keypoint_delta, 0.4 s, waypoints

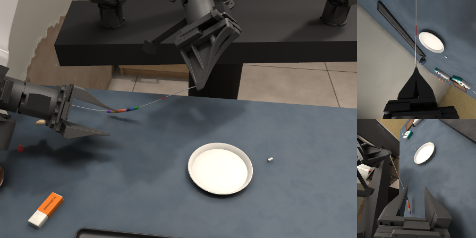R -126 439 445, 86 48 15, -28 70 -66, 42. L 38 385 487, 25 45 -86, 56 66 50, 0. Camera 525, 0 70 72, 100 -1 0

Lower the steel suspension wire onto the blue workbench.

R500500500 L500500500500500500500500500
